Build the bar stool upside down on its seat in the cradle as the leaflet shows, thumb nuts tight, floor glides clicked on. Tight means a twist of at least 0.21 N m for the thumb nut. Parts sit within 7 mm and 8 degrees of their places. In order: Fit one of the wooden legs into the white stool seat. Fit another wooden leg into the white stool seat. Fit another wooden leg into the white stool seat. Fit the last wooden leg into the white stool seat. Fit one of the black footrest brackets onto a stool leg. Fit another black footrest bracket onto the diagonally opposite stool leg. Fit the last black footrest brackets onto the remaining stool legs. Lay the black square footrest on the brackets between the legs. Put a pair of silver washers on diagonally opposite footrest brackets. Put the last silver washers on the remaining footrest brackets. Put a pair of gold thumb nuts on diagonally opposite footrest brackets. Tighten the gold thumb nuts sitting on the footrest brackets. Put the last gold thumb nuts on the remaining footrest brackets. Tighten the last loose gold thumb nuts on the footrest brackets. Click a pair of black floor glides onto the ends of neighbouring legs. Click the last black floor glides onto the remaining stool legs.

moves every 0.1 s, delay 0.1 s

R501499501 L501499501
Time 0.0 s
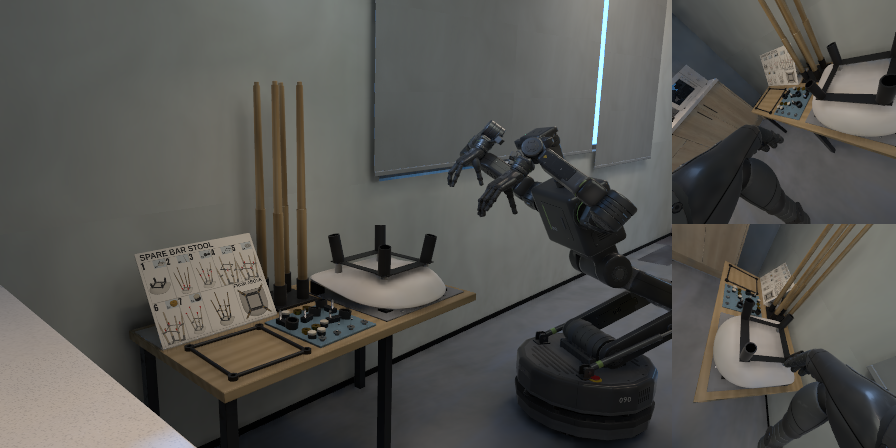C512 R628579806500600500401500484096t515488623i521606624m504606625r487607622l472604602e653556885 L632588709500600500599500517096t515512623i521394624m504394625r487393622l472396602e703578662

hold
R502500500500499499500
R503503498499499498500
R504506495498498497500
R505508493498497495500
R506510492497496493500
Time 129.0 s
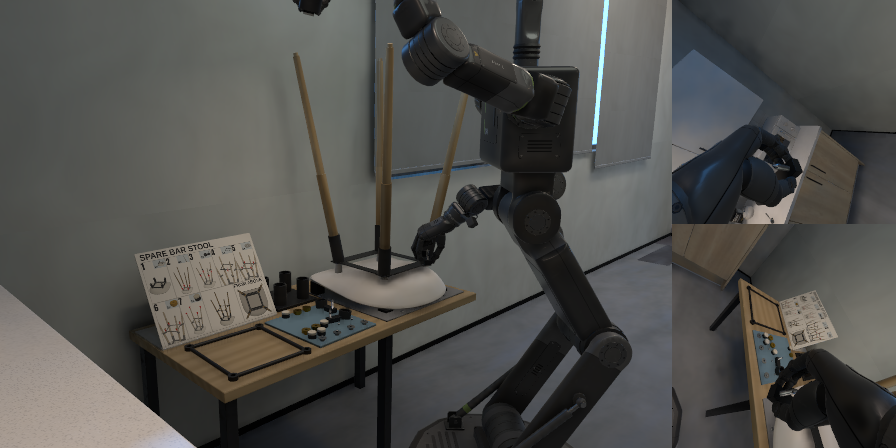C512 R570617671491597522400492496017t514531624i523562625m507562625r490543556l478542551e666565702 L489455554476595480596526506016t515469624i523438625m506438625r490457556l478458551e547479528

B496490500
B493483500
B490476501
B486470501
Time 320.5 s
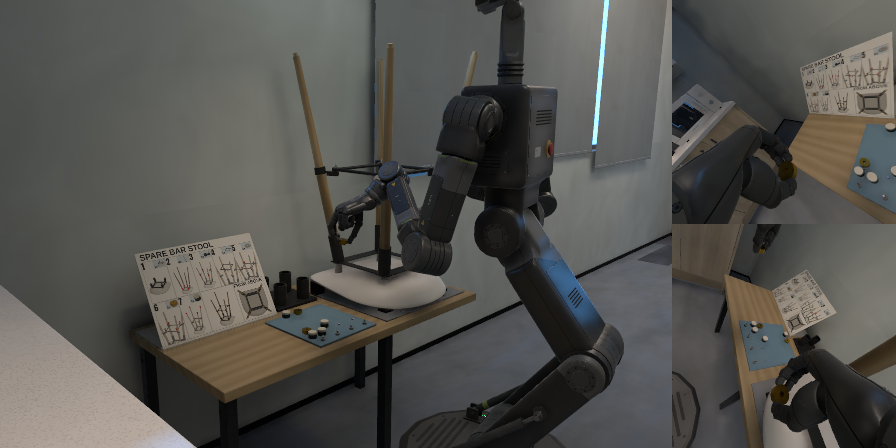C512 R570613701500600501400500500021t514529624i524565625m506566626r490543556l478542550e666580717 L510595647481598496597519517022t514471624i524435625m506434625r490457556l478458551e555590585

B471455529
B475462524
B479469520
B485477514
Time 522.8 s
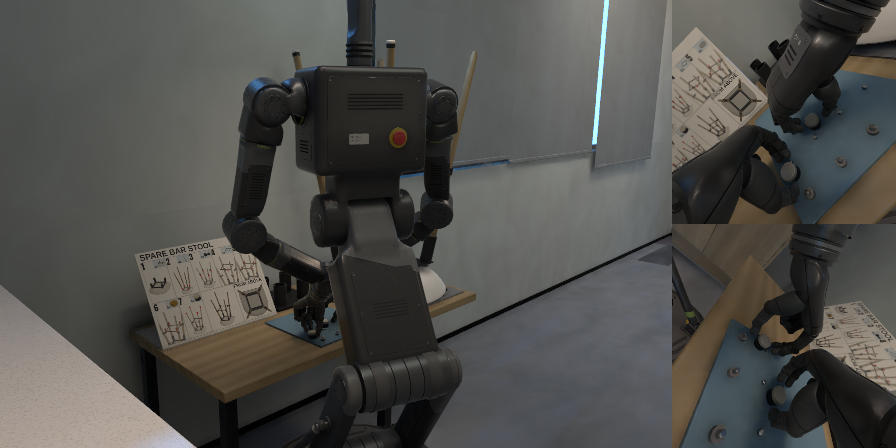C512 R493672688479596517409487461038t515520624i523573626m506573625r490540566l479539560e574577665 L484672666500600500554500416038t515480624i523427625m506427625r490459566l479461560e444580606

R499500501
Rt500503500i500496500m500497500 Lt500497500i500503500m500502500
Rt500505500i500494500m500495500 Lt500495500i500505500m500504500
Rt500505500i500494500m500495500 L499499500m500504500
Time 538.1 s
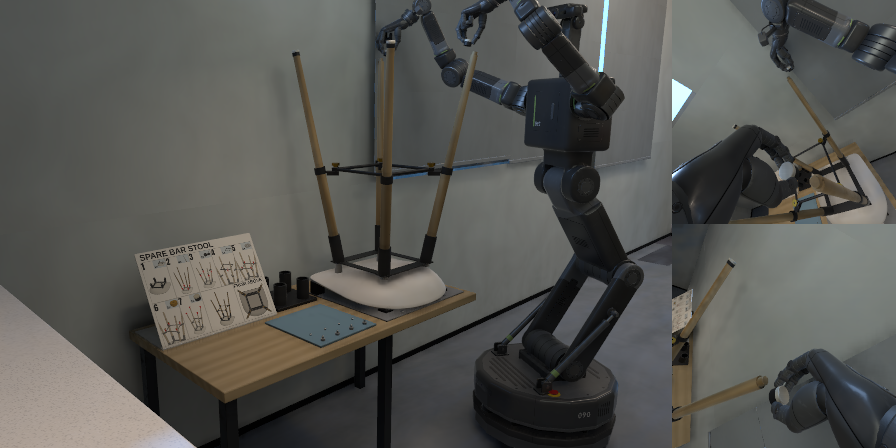C512 R553451865483598509401483502018t515529624i524561626m506563625r490543555l478542551e627472870 L618449776480598501579516440018t516471624i524438625m507437625r490457556l478458551e652449695

R501499499t502519494i497488495
hold
hold
L502500499
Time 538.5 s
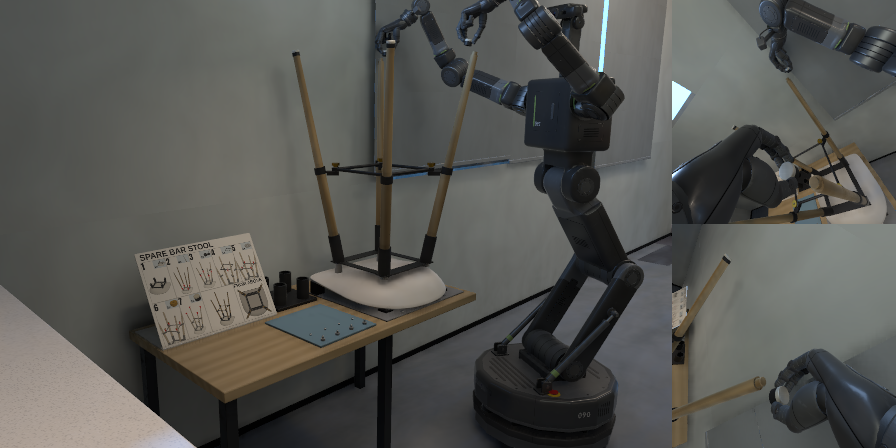C512 R553451865483598510402483502018t515529624i524561625m506563625r490543555l478542551e627472869 L618449776480598501578516440018t516471624i524438625m507437625r490457556l478458551e652449695

hold
R502498498
R503498497
hold
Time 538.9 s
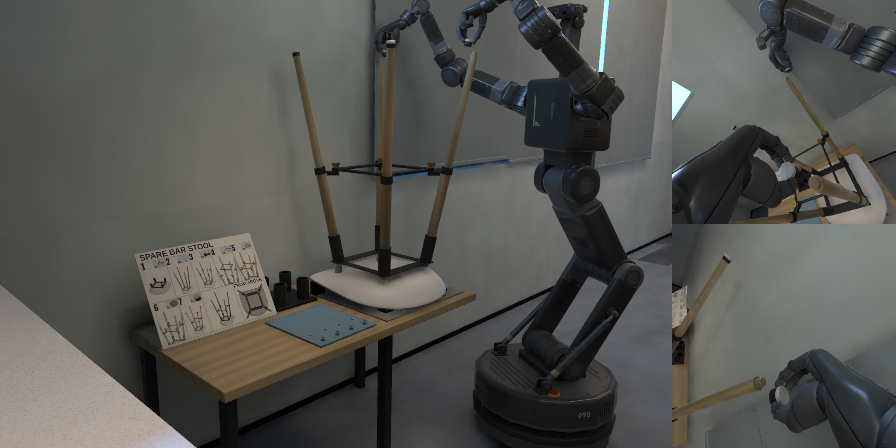C512 R553451865483598510402483502018t515529624i524561625m506563625r490543555l478542551e627472869 L618449777480598501578516440018t516471624i524438625m507437625r490457556l478458551e652449695

hold
hold
R495499492501501501500 L511501500503500500500
R489499486502501502500 L519504501505501499500
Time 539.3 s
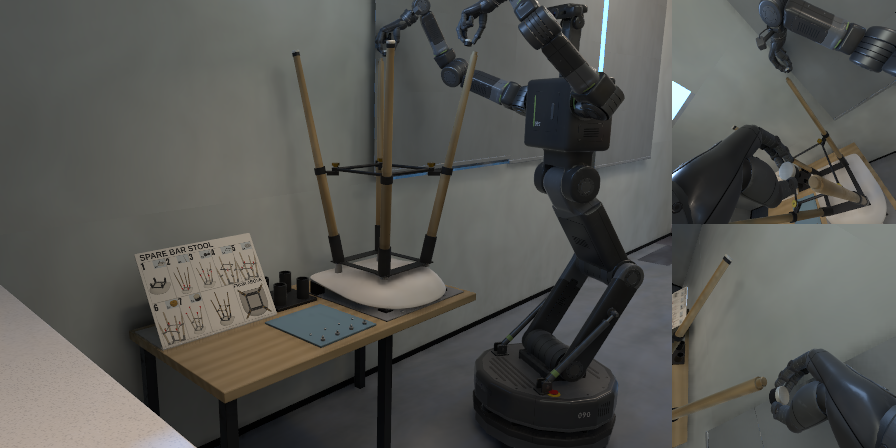C512 R553451865483598510402482502018t515529624i524561625m506563625r490543555l478542551e627472869 L618449777480598501578516440018t516471624i524438625m507437625r490457556l478458551e652449695

R488502483 L520507501505501499500t500481494m499509496
R492504487502500501500 L515509500
R496504492 L509506500502500500500
hold
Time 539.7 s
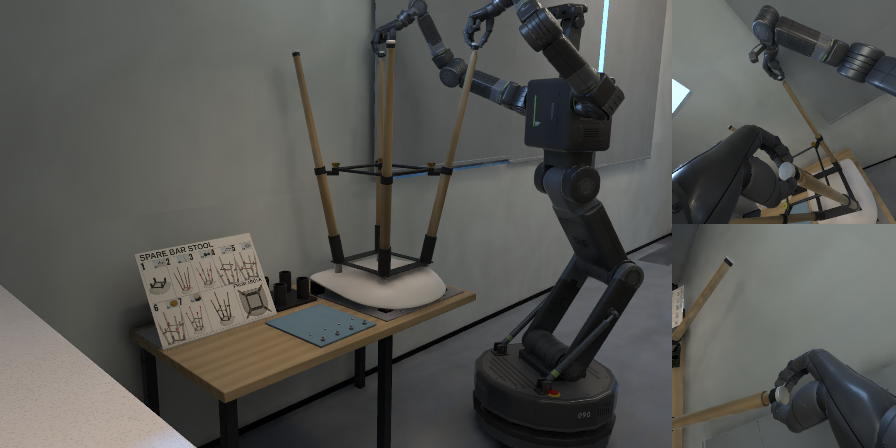C512 R548453859481597513402481503018t515529624i524561625m506563625r490543555l478542551e625472866 L625452777481598507578519440018t515471624i524438625m506436625r490457556l478458551e652450692

L502499500
hold
hold
hold
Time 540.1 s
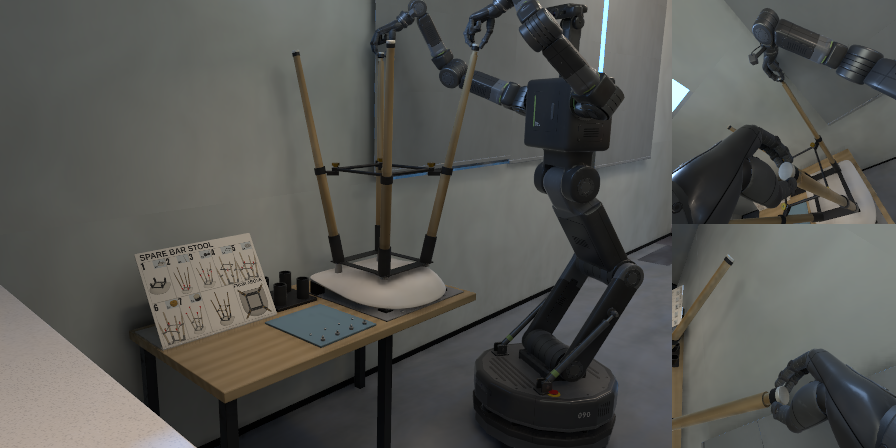C512 R548453860481597513402481503018t515529624i524561625m506563625r490543555l478542551e624473866 L625452778481598507578519440018t515471624i524438625m506436625r490457556l478458551e651451692

hold
R502497498 L502499497
L503498497
hold
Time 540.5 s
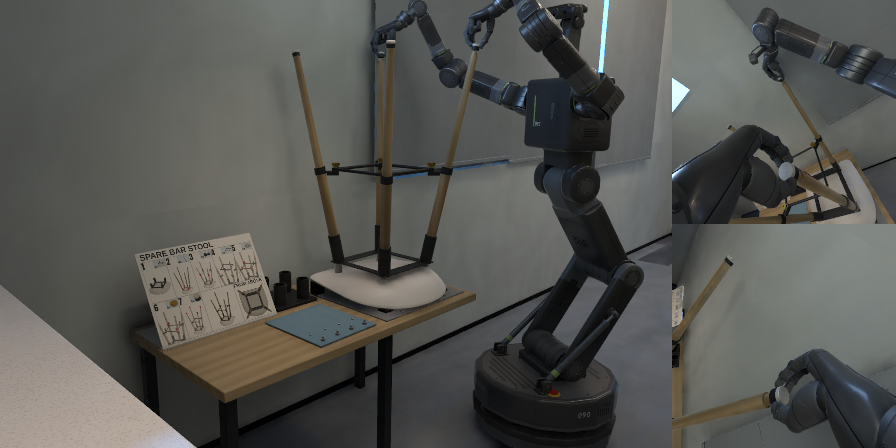C512 R548453859481597513402481503018t515529624i524561625m506563625r490543555l478542551e624473866 L625452777481598508578519440018t515471624i524438625m506436625r490457556l478458551e652451691

hold
hold
R502504498 L501504500
R502508497 L500509500
R502506498
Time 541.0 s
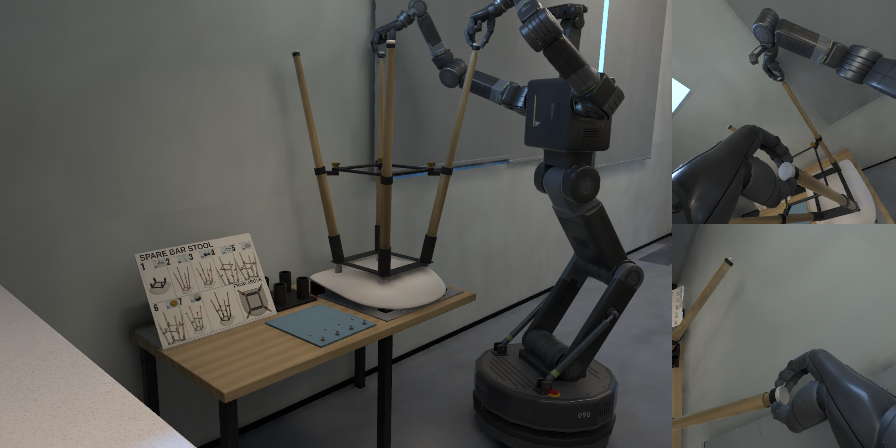C512 R548453859481597513402480503018t515529624i524561625m506563625r490543555l478542551e624473867 L625453777481598507578519440018t515471624i524438625m506436625r490457556l478458551e651451691

L501502499
hold
hold
hold
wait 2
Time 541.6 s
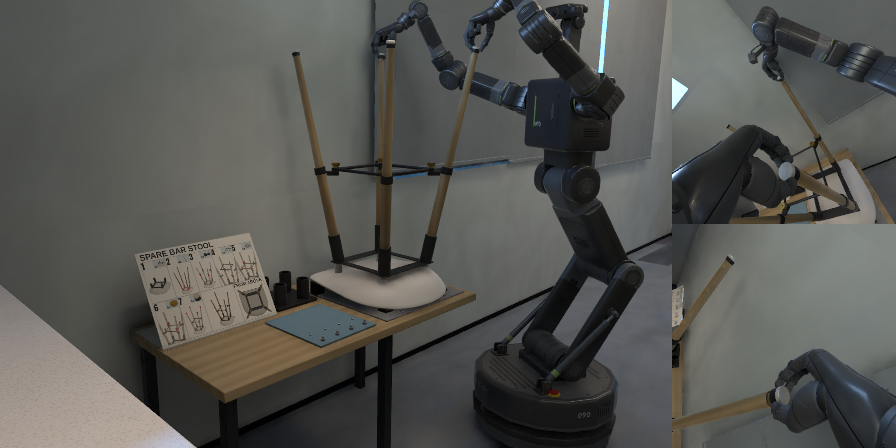C512 R548455859480597513402480503018t515529624i524561625m506563625r490543555l478542551e624475868 L625455777481598507578519440018t515471624i524438625m506436625r490457556l478458551e651452691

L501499500
hold
hold
hold
L502501498t503476492i498512496m500512495
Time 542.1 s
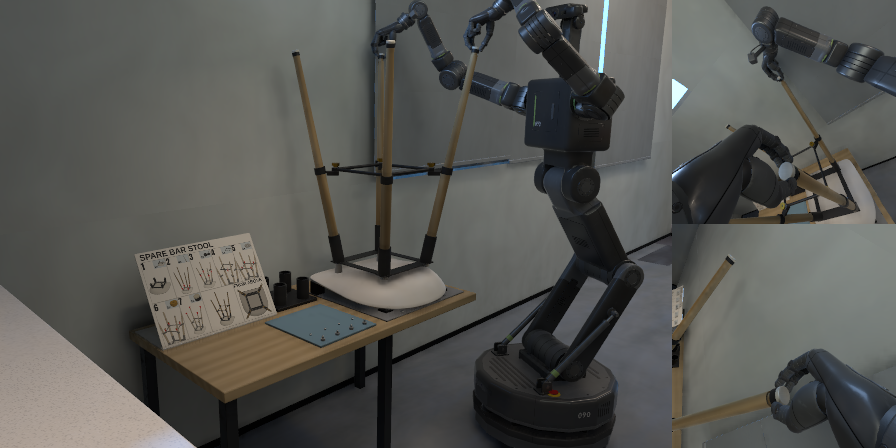C512 R548455859480597513402480503018t515529624i524561625m506563625r490543555l478542551e624475867 L625455778481598507578519440018t515471624i524438625m506436625r490457556l478458551e651452691

L502503497t505464483i497519492m499518491
Rt503520494i498488496m501492497 Lt505459479i496521490m499520489
L501501498t505458478i496523490m499522489
L500505499t505459479
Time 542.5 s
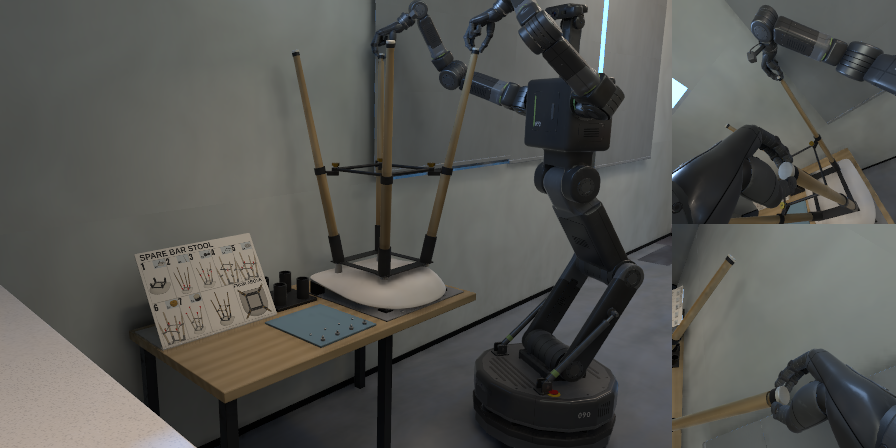C512 R548455859481597513402480503018t515529624i524561625m506563625r490543555l478542551e624475867 L625456777481598507578519440017t515469624i523438625m506436625r490457556l478458551e651453690

L499510499i495522491
L498514499
L497518499t508459478i493517492m497523488
L496517498t509459478i497520491m498523489
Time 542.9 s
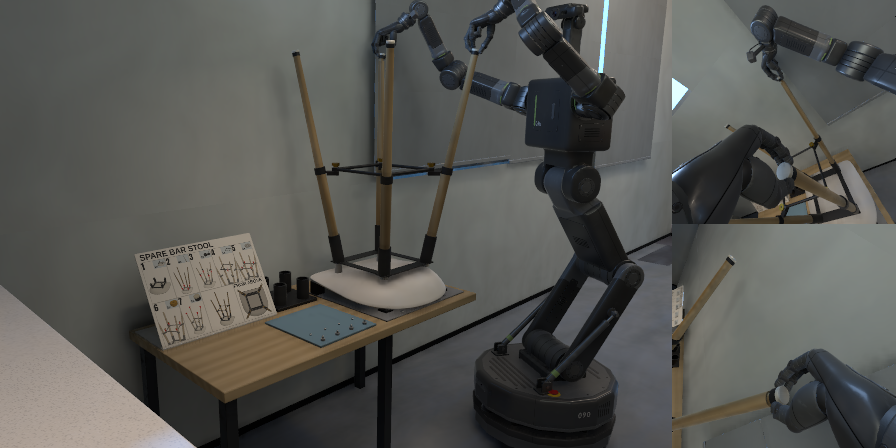C512 R549455859480597513402480503018t515529624i524561625m507563625r490543555l478542551e624475868 L625457778480598509577521440016t511469624i523441625m507435625r490457556l478458551e650454689

hold
hold
R498502499 L496516500t507460479i492517492m493523490
hold
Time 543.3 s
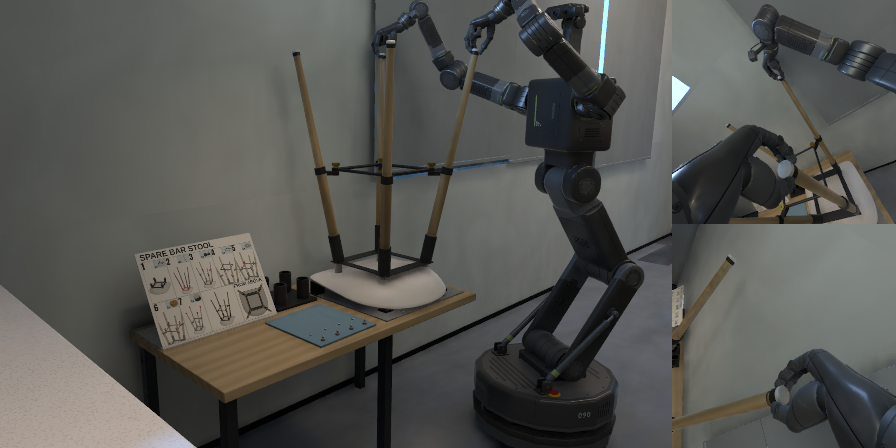C512 R549455859480597513402480503018t515529624i524561625m507563625r490543555l478542551e624475868 L625458777480598509578521441015t513468623i529443624m512434625r490457556l478458551e650454689

L497511499
L498505499
L498500499
L499495499
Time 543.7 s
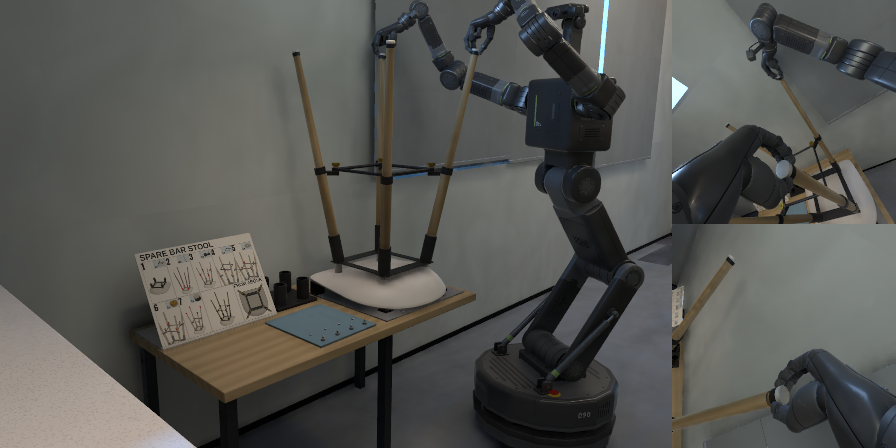C512 R549455859480597513402480503018t515529624i524561625m507563625r490543555l478542551e624475868 L625458777481598508578520441015t511467623i527442624m509433625r490457556l478458551e650454689

L501493499
hold
hold
hold
L502496498t504479493i496509497m497513496
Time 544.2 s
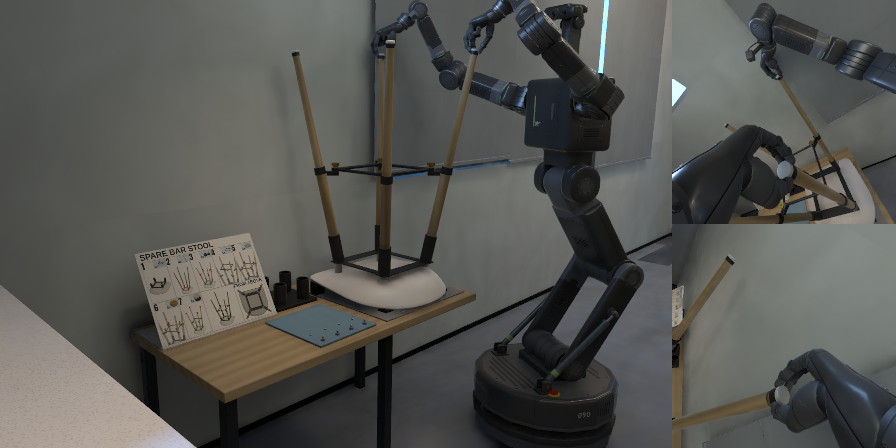C512 R548455859480597513402480503018t515529624i524561625m507563624r490543555l478542551e624475868 L625457777481598507578519440015t511468623i527442624m510433625r490457556l478458551e650453690

Lt500501500i500501500m500501500
Li500499500m501499500
Lt501501499i500499499m501498499
Lt500500499i500498499m500498499
Lt500502500i500498500m500498500
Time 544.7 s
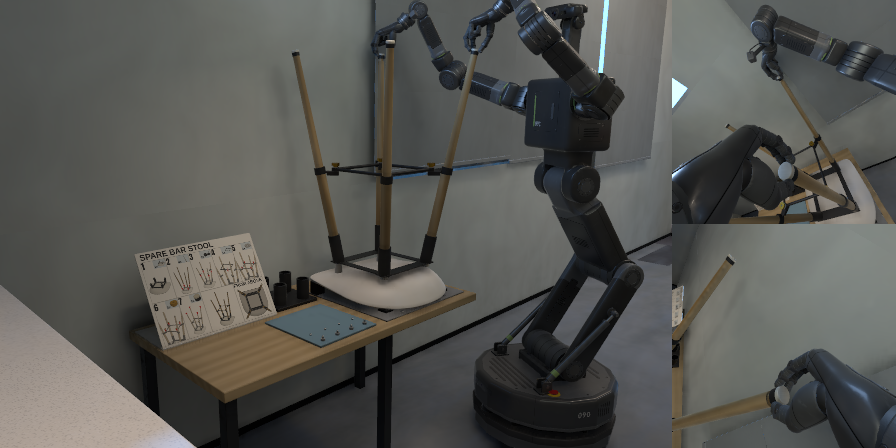C512 R548455859480597513402480503018t515529624i524561625m507563624r490543555l478542551e624475868 L625456777481598508578520440020t510471623i527440625m510431626r490457556l478458551e650453690

Lt502508500i500489500m499493500r500502503l500501503
Lt503508501i498488501m498495500r500503504
Lt503505501i498492501m498499500r500502506l501502505
Li497498501m498503500l501501503
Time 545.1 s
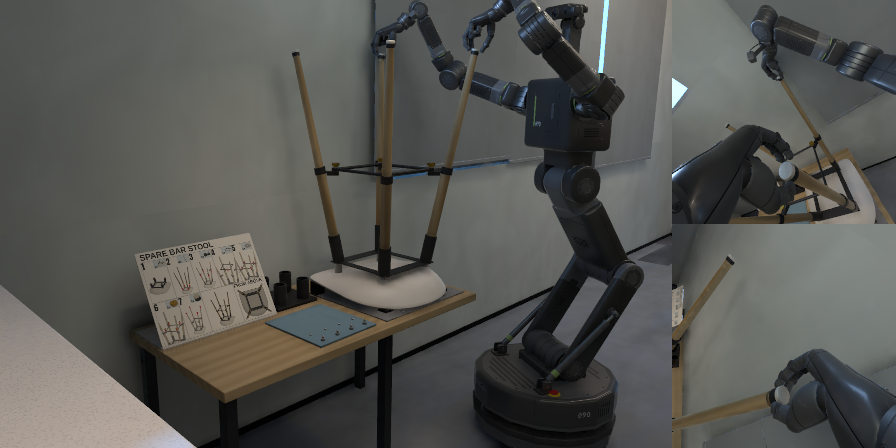C512 R548455859480597513402480503018t515529624i524561625m507563624r490543555l478542551e624475868 L625456777481598508578519440034t512477623i527430625m509425625r490459559l478459553e650453690

Lt502500501l500500503
Lm499501500r500500502l500500502
Lr500500502
Lr500500502l500500501
Lr500500502l501500501
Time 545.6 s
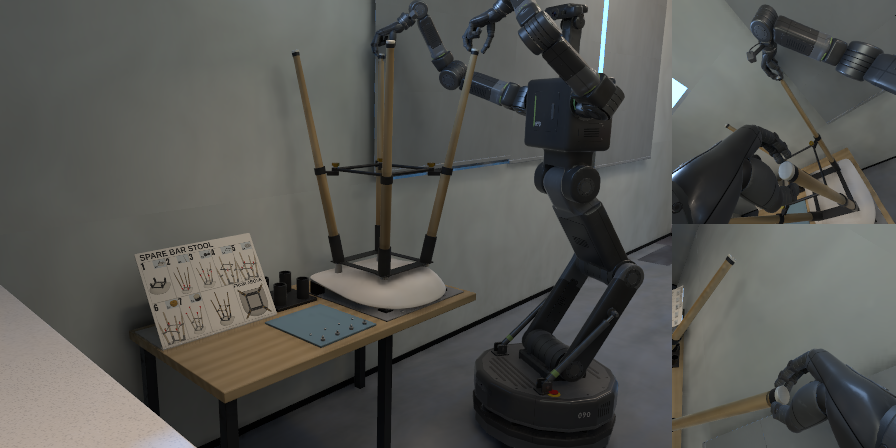C512 R548455859480597513402480503018t515529624i524561625m507563624r490543555l478542551e624475868 L625456777481598507578519440035t515478624i524428626m506428625r490460564l478460558e650453690

R501500499
R501492501
R503485504 Ll500501501
R512486510
R520494515
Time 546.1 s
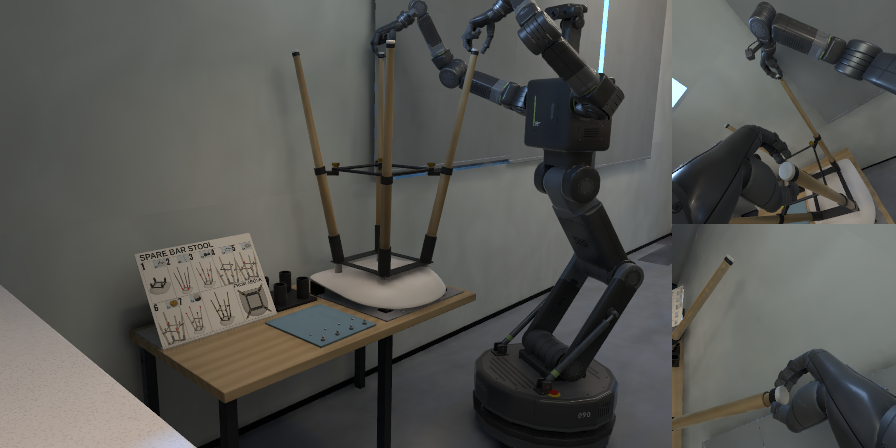C512 R548452860481597513402481503018t515529624i524561625m507563625r490543555l478542551e624472866 L625456777482598507578519440035t515478625i524428626m506428625r490460566l479460559e650453690

R517498513
hold
Rt504520493
hold
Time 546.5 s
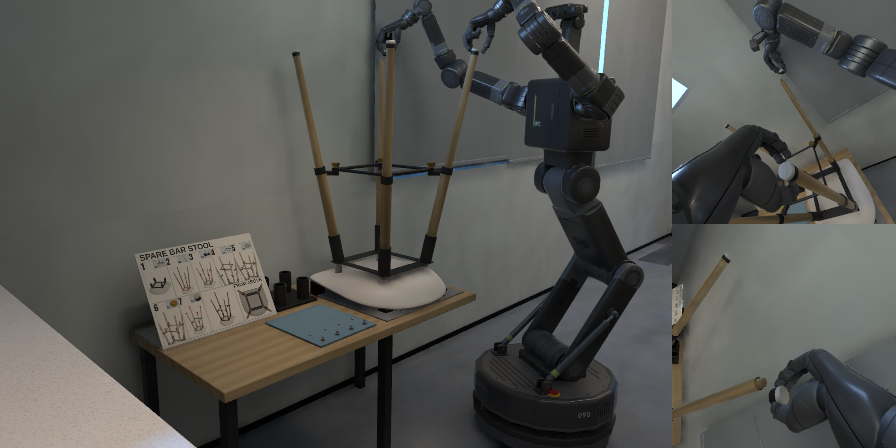C512 R554451865481597513402480503018t515529624i524561625m507563625r490543555l478542551e627473870 L625456778481598507578519440035t515478625i524428626m506428625r490460566l478461559e650453690

hold
hold
hold
R503499501t501520494
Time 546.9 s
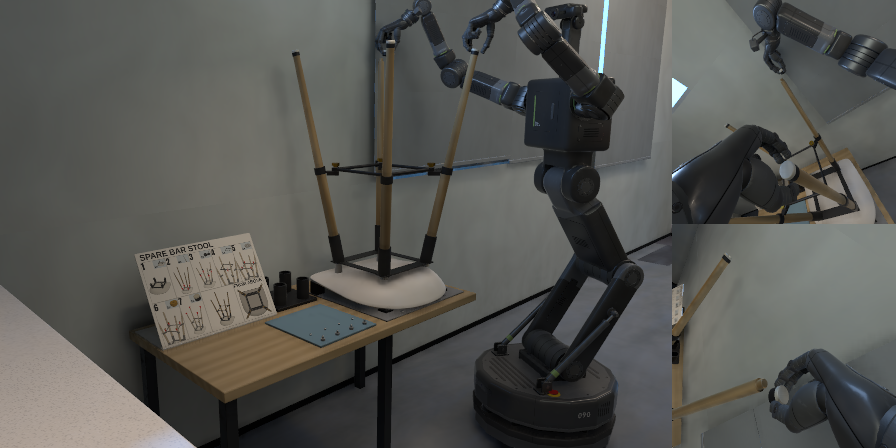C512 R553451864481597513402481503018t517529624i524561625m507563625r490543555l478542551e627473870 L625456777482598508578519440035t515478625i524428626m506428625r490460566l478461559e650453690

hold
hold
hold
R494498492499500500500
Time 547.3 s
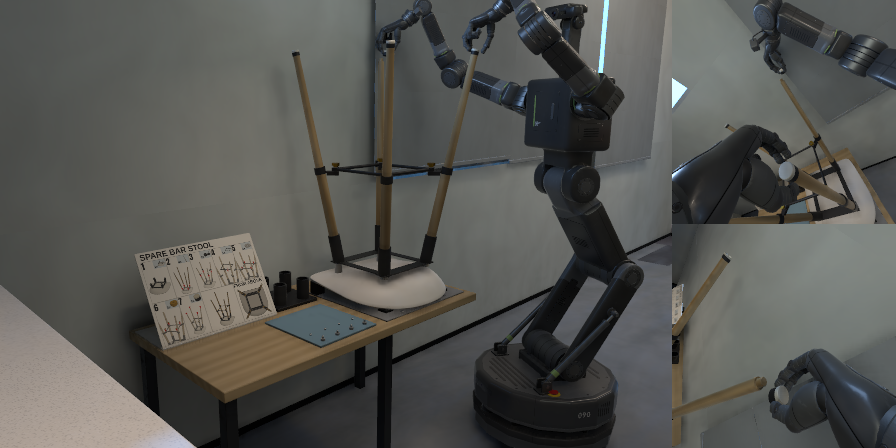C512 R553451865481597513402481503018t517529624i524561625m507563625r490543555l478542551e627473870 L625456777481598507578519440035t515478625i524428626m506428625r490460566l478461559e650453690

R489498487499500499500
R488501486499500499500
R492504489499500499500
R497504494
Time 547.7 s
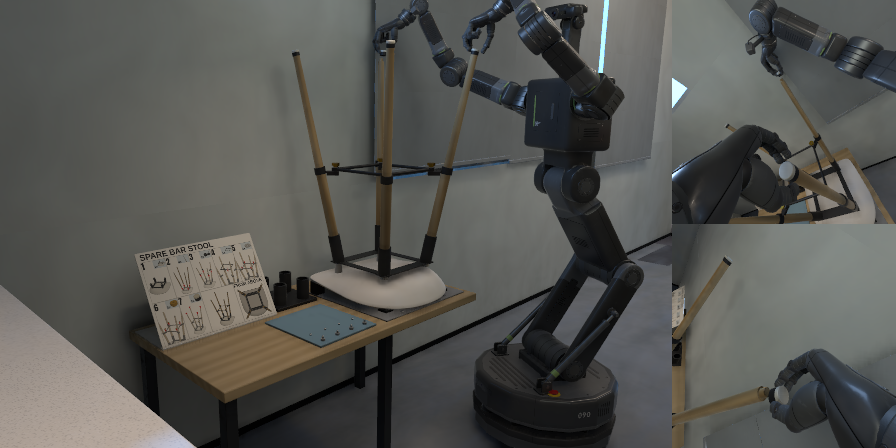C512 R550451861482598511402482503018t517529624i524561625m507563625r490543555l478542551e625472866 L625456777481598507578519440035t515478625i524428626m506428625r490460566l478461559e650453690

hold
hold
Rt500520493
hold
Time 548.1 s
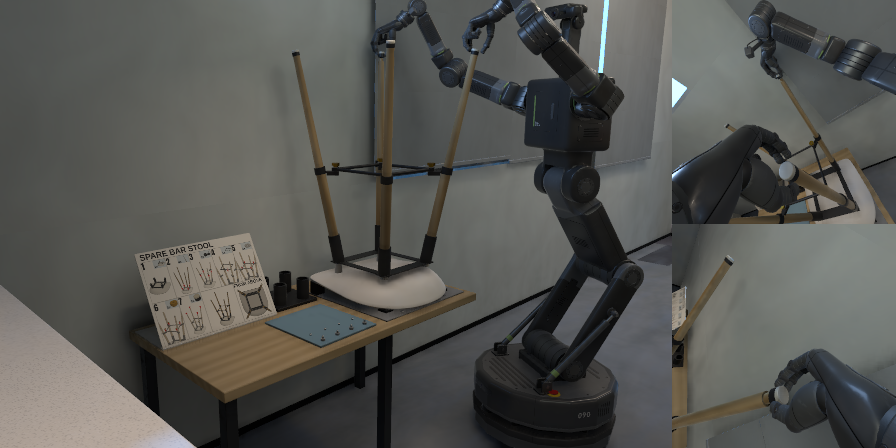C512 R548453860483598511402482503018t517529624i524561625m507563625r490543555l478542551e624472866 L625456777481598507578519440035t515478625i524428626m506428625r490460566l478461559e650453690

R501501497
R501506496
R501507497
hold
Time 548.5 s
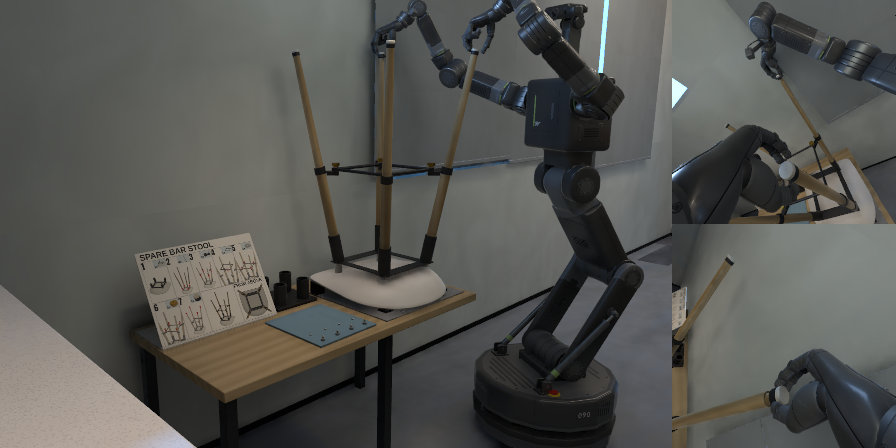C512 R548454859483598511402482503018t515529624i524561625m507563625r490543555l478542551e624473866 L625456777481598508578519440035t515478625i524428626m506428625r490460566l478461559e650453690

hold
hold
hold
R502492502
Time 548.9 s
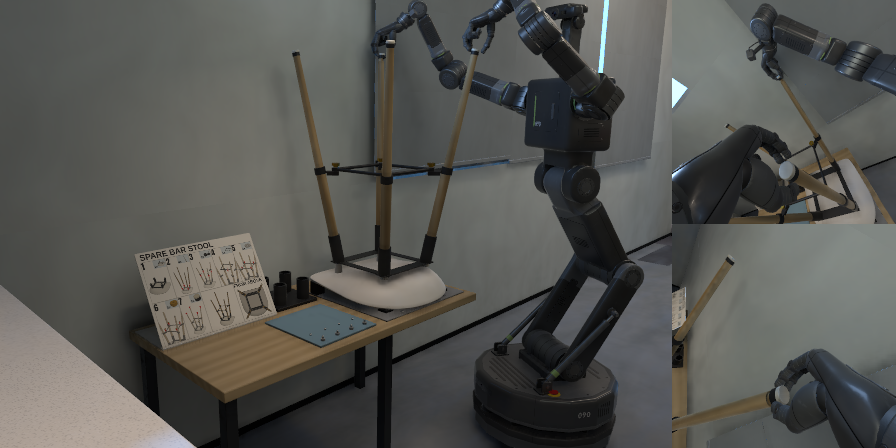C512 R548455859482598511402482503018t515529624i524561625m507563625r490543555l478542551e624474867 L625456777481598507578519440035t515478625i524428626m506428625r490460566l478461559e650453690

R504485505
R512486511
R520494515
R517498512e509504515
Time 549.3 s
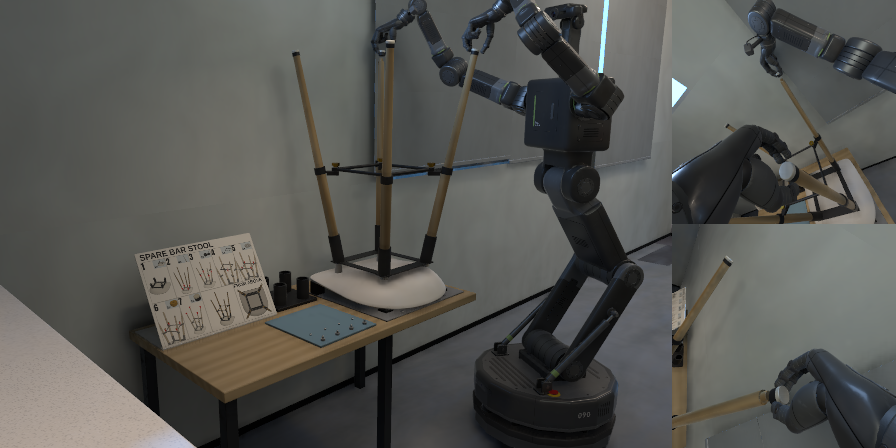C512 R550451861483598511402482503018t515529624i524561625m507563625r490543555l478542551e625471866 L625456777482598507578519440035t515478625i524428626m506428625r490460566l478461559e650453690

R508499505
hold
Rt503520494i498489496
R501498497
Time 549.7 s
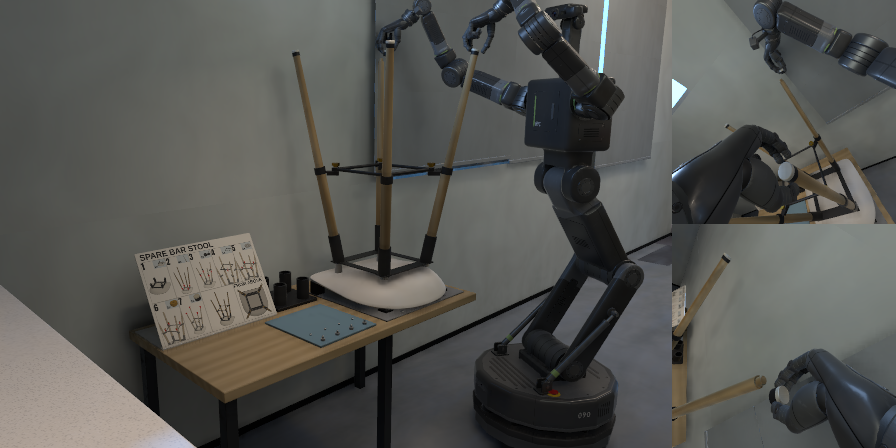C512 R554451865482598511402482503018t515529624i524561625m507563625r490543555l478542551e627472870 L625456778481598507578519440035t515478625i524428626m506428625r490460566l478461559e650453690

hold
R501498498
R496499493500500501500
R489499487500500502500
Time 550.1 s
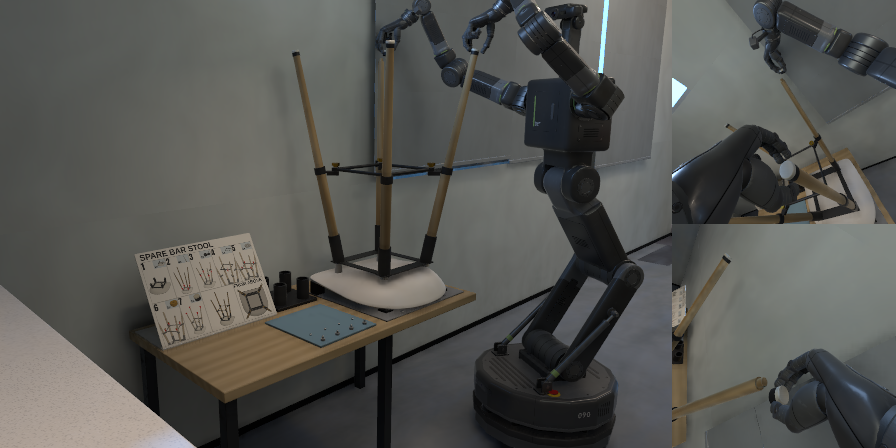C512 R553451864483598511402482503018t516529624i524561625m507563625r490543555l478542551e627472870 L625456777482598508578519440035t515478625i524428626m506428625r490460566l478461559e650453690

R488502485
R491505488500500501500
R496504493
hold
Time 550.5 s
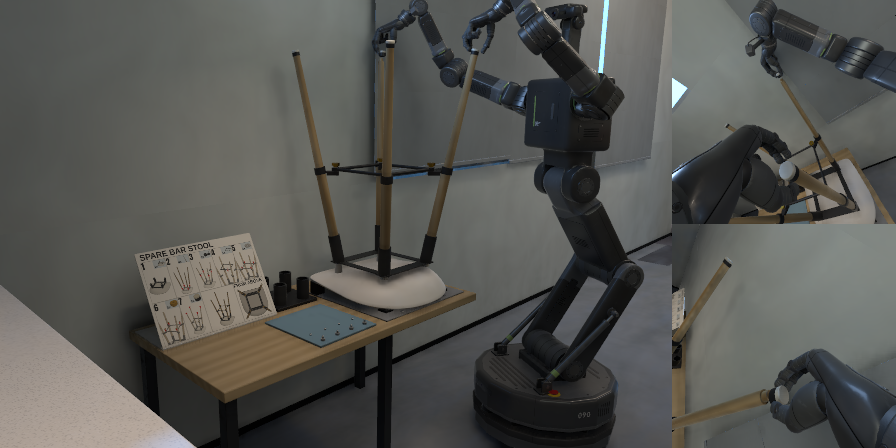C512 R549452860481598511402481503018t516529624i524561625m507563625r490543555l478542551e625472867 L625456777481598507578519440035t515478625i524428626m506428625r490460566l478461559e650453690

hold
hold
R502498498
hold
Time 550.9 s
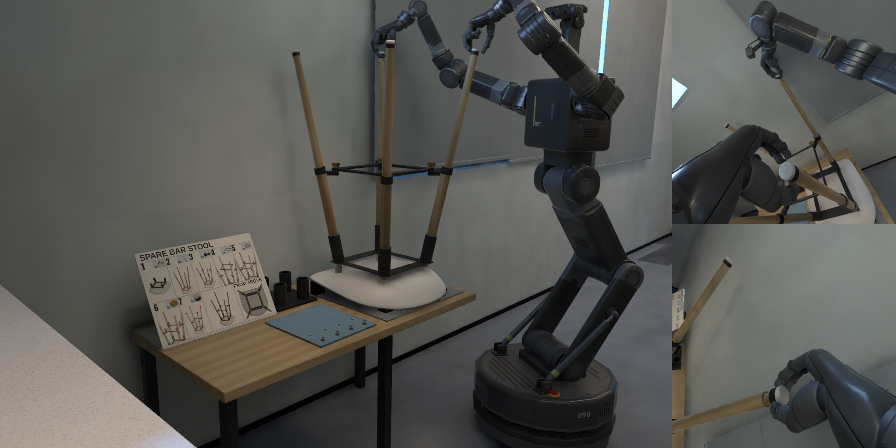C512 R548453860481598510402480503018t516529624i524561625m507563625r490543555l478542551e625473867 L625456777481598507578519440035t515478625i524428626m506428625r490460566l478461559e650453690

hold
R501498498
R501498498
hold
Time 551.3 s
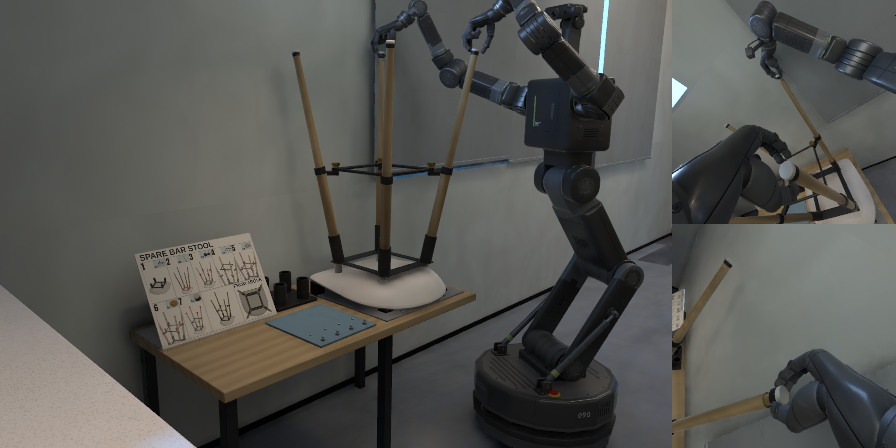C512 R548453859481598511402480503018t516529624i524561625m507563625r490543555l478542551e625473867 L625456777481598507578519440035t515478625i524428626m506428625r490460566l478461559e650453690

hold
R502504498
R502508497
R502507498
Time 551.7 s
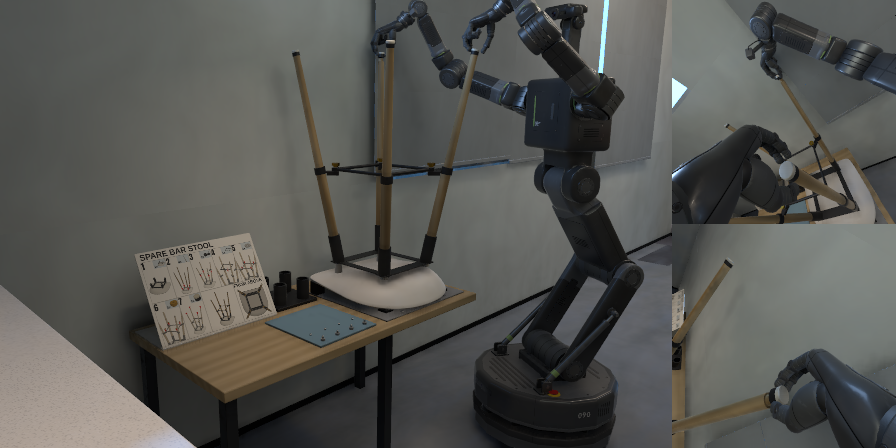C512 R548454859481598511402480503018t516529624i524561625m507563625r490543555l478542551e624473867 L625456777481598507578519440035t515478625i524428626m506428625r490460566l478461559e650453690

hold
hold
hold
hold
